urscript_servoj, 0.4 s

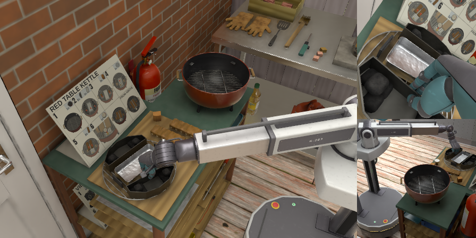R joints -34 85 214 -29 -71 67, 714 359 933, -8 4 -100, 89 -45 -9, 1, tips 15 39 122, 24 55 121, 6 55 123, -9 31 78, -18 32 70. Torso joints 697. Base. Camera 315 977 1981, 29 -64 -71, -91 -42 1
servoj([-0.5911, 1.4919, 0.214, -0.5058, -1.2365, 1.1630])
rq_move(251)
set_thumb([0.015, 0.039, 0.122])
set_index([0.024, 0.055, 0.121])
set_middle([0.006, 0.055, 0.123])
set_ring([-0.009, 0.031, 0.078])
set_little([-0.018, 0.032, 0.070])
set_torso([0.697])
set_base([0.000, 0.000, 0.0000])

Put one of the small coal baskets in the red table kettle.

servoj([-0.5516, 1.5229, 0.228, -0.3572, -1.3062, 1.0617])
rq_move(255)
set_thumb([0.017, 0.059, 0.114])
set_index([0.022, 0.047, 0.118])
set_middle([0.005, 0.044, 0.118])
set_ring([-0.008, 0.030, 0.072])
set_little([-0.016, 0.031, 0.064])
